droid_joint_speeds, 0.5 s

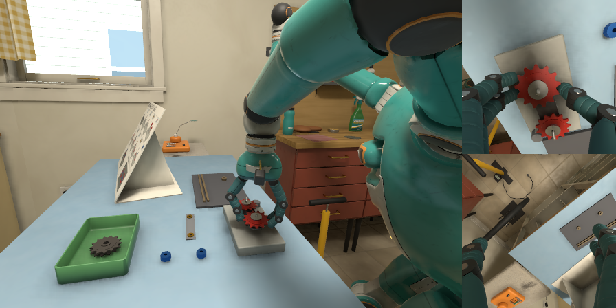R joints 135 64 -67 87 115 -115 -29, 478 -167 341, 0 0 -100, 0 100 0, 126, tips 0 -75 146, 12 74 147, -12 74 147. L joints 133 95 -115 131 -82 69 74, 387 289 59, 1 0 -100, 96 28 1, 49, tips 0 33 145, 12 -34 146, -12 -32 146. Torso joints 401. Base. Camera 253 725 318, 40 -88 -26, -91 -42 3

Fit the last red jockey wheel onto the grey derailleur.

[0.00, 0.00, 0.00, 0.00, 0.00, 0.00, 0.00, 0.00, 0.000, 0.000, 0.000, 0.000, 0.000, 0.000, 0.000, 0.000, 0.000, -0.02, -0.01, -0.01, 0.00, -0.02, -0.02, 0.01, 0.74, 0.000, 0.000, 0.000, 0.000, 0.000, 0.000, 0.000, 0.000, 0.000, 0.000, 0.000, 0.000, 0.000]
